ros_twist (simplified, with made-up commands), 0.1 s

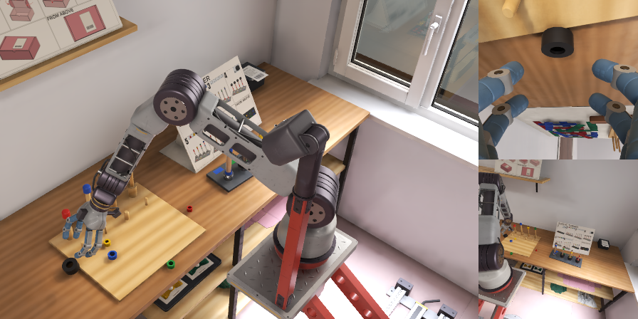R 796 368 109, 19 49 -85, -97 23 -8, 62, tips 18 -39 147, 18 39 147, -18 39 147, -18 -39 147. Base. Camera -217 962 1425, 45 -61 -65, -77 -64 6

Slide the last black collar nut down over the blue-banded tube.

twist: {linear: {x: 0.012, y: 0.056, z: -0.087}, angular: {x: 0.00, y: 0.00, z: 0.00}}
gripper: {position: 0.063}
thumb: {thumb_x: 0.000, thumb_y: 0.000, thumb_z: 0.000}
index: {index_x: 0.000, index_y: 0.000, index_z: 0.000}
middle: {middle_x: 0.000, middle_y: 0.000, middle_z: 0.000}
ring: {ring_x: 0.000, ring_y: 0.000, ring_z: 0.000}
cmd_vel: {linear: {x: 0.000, y: 0.000}, angular: {z: 0.00}}
